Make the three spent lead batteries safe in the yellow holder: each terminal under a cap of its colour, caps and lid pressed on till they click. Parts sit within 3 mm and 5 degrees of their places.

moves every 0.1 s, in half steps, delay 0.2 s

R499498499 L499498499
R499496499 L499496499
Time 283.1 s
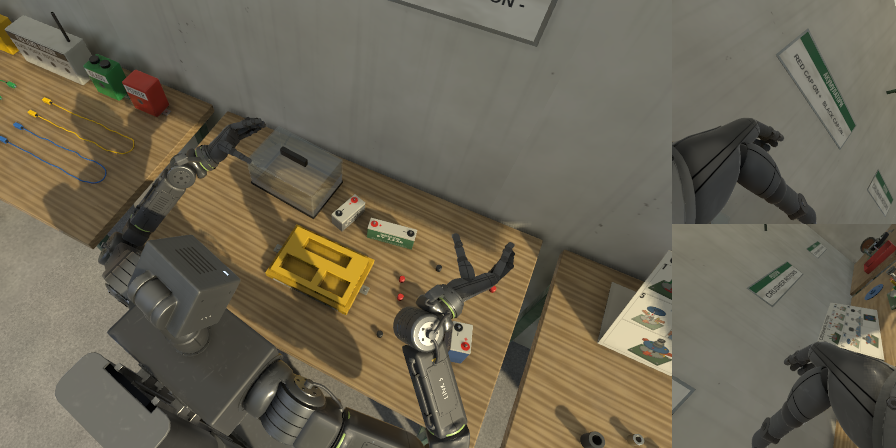C559 R569686351519487597598504482081t513490603i518589604m503590605r489590602l476588586e552740258 L452708431594483470477534409081t513510603i518411604m503411605r489410602l476412586e359771388

R499486499e500488500 L499488499e500488500
R497474497e500476500 L499474499e500476500
R497458497e500460500 L497458497e500460500
R497446497e501450501 L497446497e500450503
R499436499e504442504 L497436497e501442507
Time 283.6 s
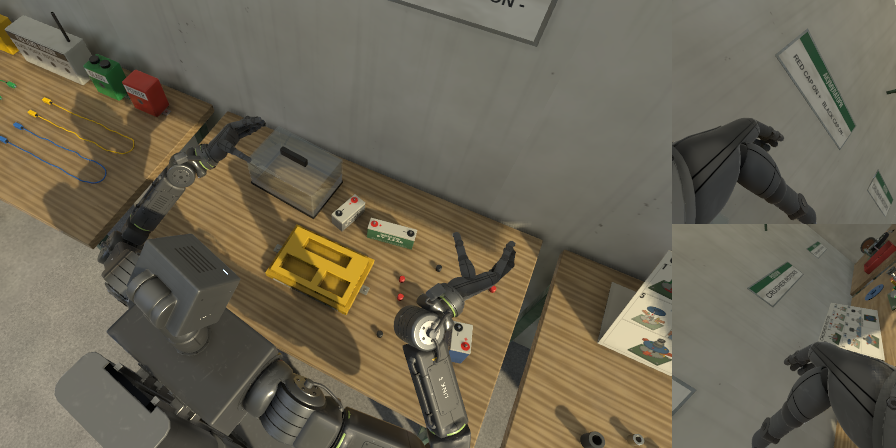C559 R570684351519487597598504482081t513490603i518589604m503590605r489590602l476588586e552738258 L452707432594483470477534409081t513510603i518411604m503411605r489410602l476412586e359770388

R499438499e503442503 L499438499e500442506
R499440499e503444503 L499440499e501444504
R499444499e501446501 L499444499e500444503
R499448499e500448500 L499446499e500448500
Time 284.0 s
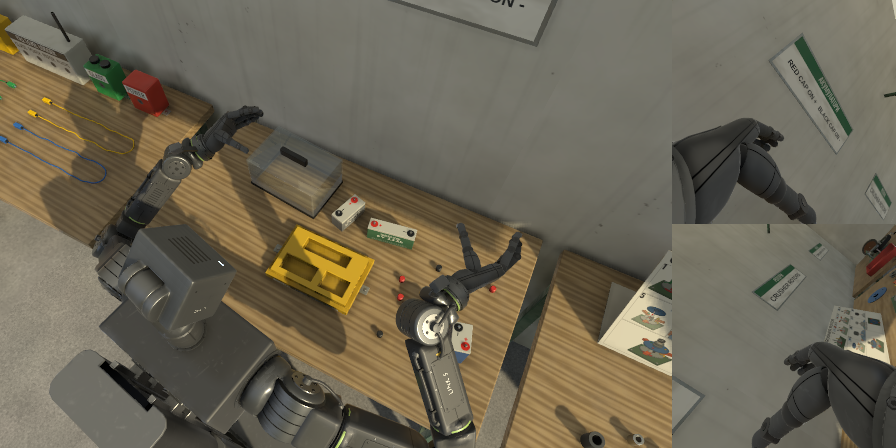C559 R570675351519487597598504482081t513490603i518589604m503590605r489590602l476588586e552729258 L452698431594483470477534409081t513510603i518411604m503411605r489410602l476412586e359761389

R497446497e500448500 L499446499e500446500
R497444497e500448500 L499446499e500446500
R497442497e500446503 L499444499e501446501
R499446499e500448500 L499446499e501448499
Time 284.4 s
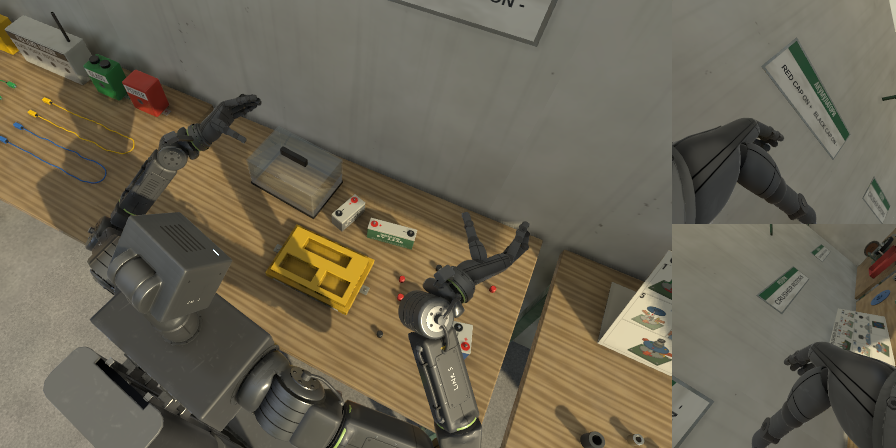C559 R570666351519487597598504482081t513490603i518589604m503590605r489590602l476588586e552720258 L452689431594483470477534409081t513510603i518411604m503411605r489410602l476412586e359752389

R499444499e500446500 L499444499e501446501
R499446499e500446500 L497444497e500446500
R497444497e501446501 L497444497e500446500
R497446497e500448500 L497446497e500446500
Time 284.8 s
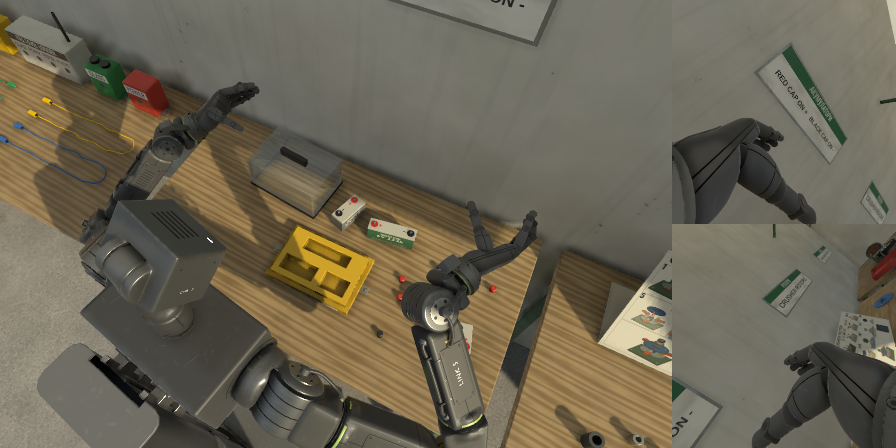C559 R570657351519487597598504482081t513490603i518589604m503590605r489590602l476588586e552711259 L452680432594483470477534409081t513510603i518411604m503411605r489410602l476412586e359743389

R497448497e500448500 L499448499e501448499
R499448499e500448500 L499448499e501448499
R499454499e499452499 L499452499e502450496
R499462499e497460497 L499462499e502458493
